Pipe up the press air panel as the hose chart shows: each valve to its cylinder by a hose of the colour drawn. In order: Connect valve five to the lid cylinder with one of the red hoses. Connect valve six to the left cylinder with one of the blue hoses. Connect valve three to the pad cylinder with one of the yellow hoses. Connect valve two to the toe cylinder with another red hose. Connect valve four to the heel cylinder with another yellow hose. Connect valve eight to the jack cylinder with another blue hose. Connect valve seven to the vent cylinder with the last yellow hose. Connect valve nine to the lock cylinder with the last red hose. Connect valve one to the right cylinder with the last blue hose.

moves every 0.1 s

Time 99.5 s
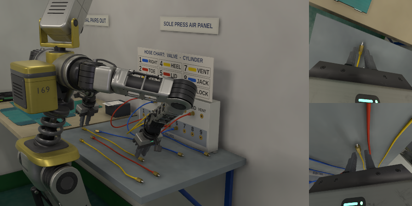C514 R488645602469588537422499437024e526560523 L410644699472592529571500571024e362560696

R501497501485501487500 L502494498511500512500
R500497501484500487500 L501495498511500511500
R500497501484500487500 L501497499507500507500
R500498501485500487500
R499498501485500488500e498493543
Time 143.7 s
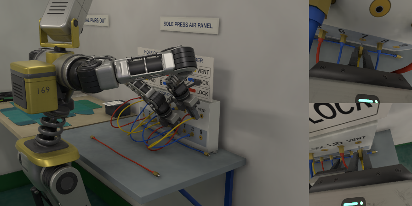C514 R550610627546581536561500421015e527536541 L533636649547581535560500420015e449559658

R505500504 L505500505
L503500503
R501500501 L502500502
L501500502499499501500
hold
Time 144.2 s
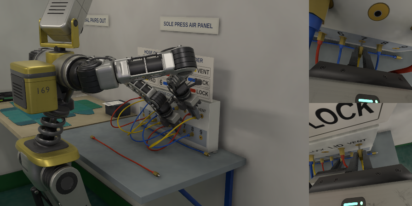C514 R551610628546581536561500421015e527537542 L534636650547581535559500419015e449559657

L501499502
hold
R501500500
R502500501 L502499502
R503500502 L504499504
R504501504 L505499505
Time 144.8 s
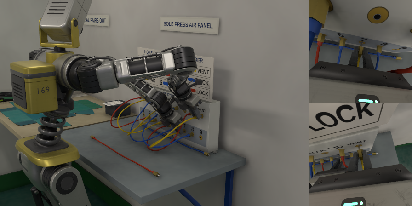C514 R551610628546581536561500421015e527537542 L534636650547581535559501419015e449559657

R505501505 L506499506
R506500505 L507499507
R506500505501500499500 L507498507
hold
hold
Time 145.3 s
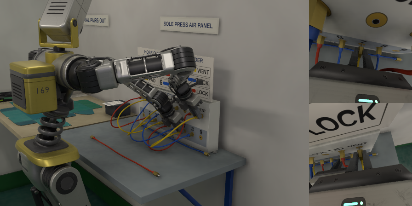C514 R552610629546581535561500421015e527537544 L535636651547581535559501419015e449560656

L505499505
R505500503
R509500505 L508499509499498499500
R513500507502500498500 L512498513500498498500
R517500509505500499500 L514498515498498495500
R520499511508501500500 L515498518496499493500
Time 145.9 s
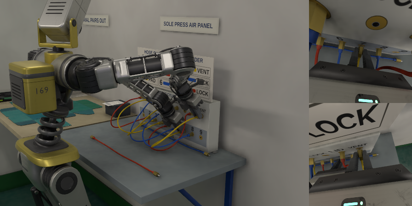C514 R553610629545581537562502421015e527538543 L536636652548580535559500419015e450561655

R520499510503501496500 L515498518500499497500
R520499510496501491500 L514498517506498503500
R519499510500501494500 L513498515502498500500
R518499509508501501500 L511498514495498494500
R510499505506501501500 L506498509495498496500
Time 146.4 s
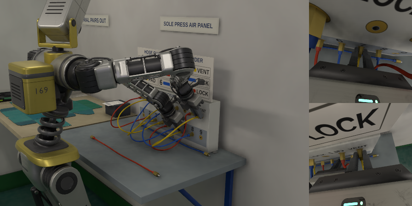C514 R554610630544581538562504421015e527538543 L537636652549580534559499419015e449561655

R502500500498501497500 L500499502499498502500
R500500499496501496500 L499499500501498503500
R500500500
R500500500 L499499501
hold
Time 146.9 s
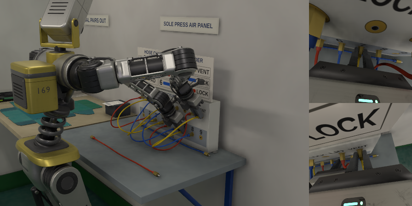C514 R554610630546581536561500421015e527538544 L537636652548580536559501419015e450560655

hold
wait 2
R498500499
hold
hold
R498500499499500501510 L498499500498499501515
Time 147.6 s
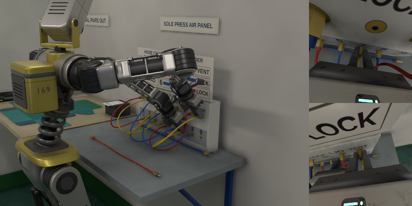C514 R554610630547581536561500421015e527538543 L537636652548580536559501419015e450560655

R499500500499500501509
R500500500500500500500
hold
R498501498
R493502495
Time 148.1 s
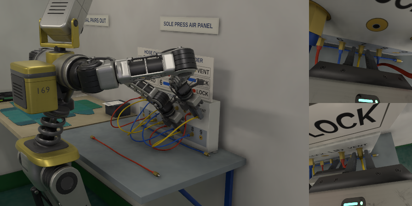C514 R553611629546581536561500421024e527538543 L536636652547581536559501419030e450560656

R491503494
R492503494
R494503495500501500500
hold
R499501499
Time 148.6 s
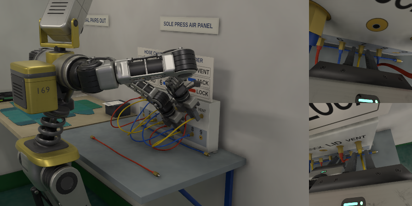C514 R549612627547581536561500420024e527538541 L536636652547581536559501419030e450560656

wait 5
R501500501
hold
hold
hold
R500500500500500500476
hold
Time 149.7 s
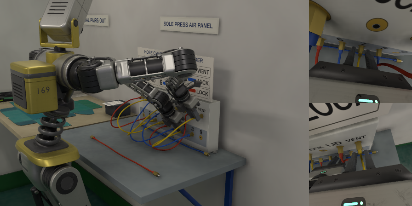C514 R550612627547581536561500420013e527538541 L536636652547581536559501419030e450560655

hold
hold
R501500501
R504499502
R507499504500500499500
R511498506499500496500e499496509
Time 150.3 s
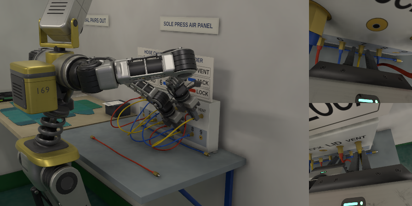C514 R550612627546581535561500421009e527538542 L536636652547581536559501419030e450560655

R515498507501500496500
R517497509507501500500
R518497509508501501500
R518497509500501495500
hold
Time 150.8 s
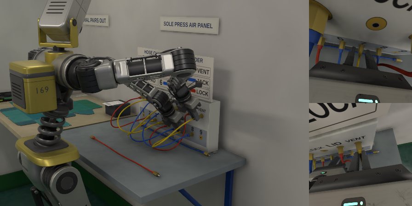C514 R550612627545581537562502421009e527538542 L536636652547581536559501419030e450560655

R517497509504502498500
R513497507508501501500
R505498502502501499500
R500499500497501497500
R499500500497501497500
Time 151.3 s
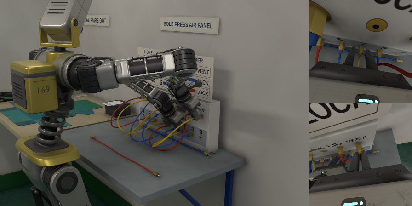C514 R550612627545581536561502421009e527538541 L536636652547581535559501420030e450560655

R500500500
L501499502
hold
R500500499499500500521
hold
R499500499500500500500
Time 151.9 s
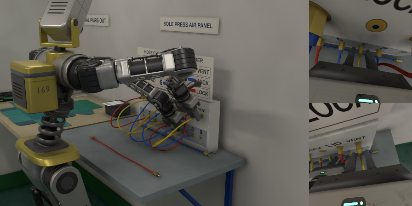C514 R550612627546581535561500420030e527537542 L536636652547581536559501419030e450560655

hold
R500500501
hold
hold
hold
R497486498 L498488499
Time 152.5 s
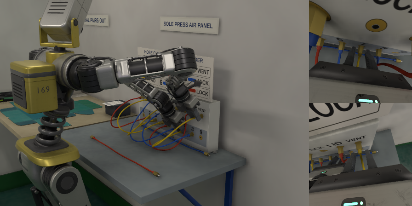C514 R550612627546581535561500420030e527537542 L536636652547581535559501419030e450560655

R494474495 L494476496498498500500
R493474490500504500500 L488469491497494498500
R494485486499508501500 L481470487497490497500
R496496482499513501500 L471475481496487496500
R495502478499516501500 L463476478495484495500
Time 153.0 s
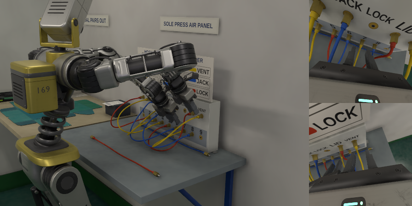C514 R547603620550582528549500413030e526533537 L526621646546580539571494430030e447549661

R493507475498518501500e500498498 L457480479495483495500
R492509473498518502500e499499501 L454484481496482496500
R490512473499519502500 L453489485497482497500
R489514472499519501494 L453492489498482498494
R486515473499519501500 L452496494498482499500
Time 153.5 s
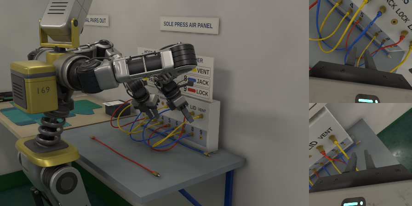C514 R541609606554584508517499401024e526534537 L502614638537580547589485456024e444542666

R484515473499519501500 L452499498498482500500
R482516473499519500500 L452502502499482500500
R480517473499519500500 L452505506499482501500
R479517473499519500500 L452509510499482503500
R477517473499519500500 L452511513499482504500
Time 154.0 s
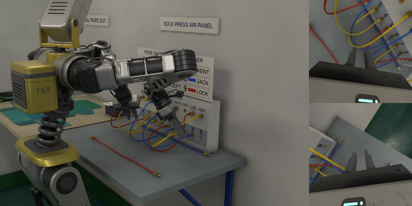C514 R531617591553584488482498402024e527538538 L476616641519581555598485488024e440543672

R476517474500519499500 L452513516499482504500
R475517475500519499500e501511510 L453514518499482504500
R475517476499519499500 L454516520499481505500
R475517477499518499500 L455517522499481505500
R475517478500518499500 L456518522499482505500
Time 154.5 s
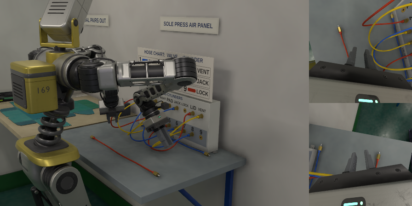C514 R517627579548583470450498413024e528546543 L452624652494583556597493521024e431549681

R475517479500518499500 L458518522499482505500
R477517481500517498500 L460519521500481505500
R479518483500516498500 L462520520500481504500
R482519486500516498500 L466522518500482503500e477510512
R486520489500515499500 L471522515501484503500
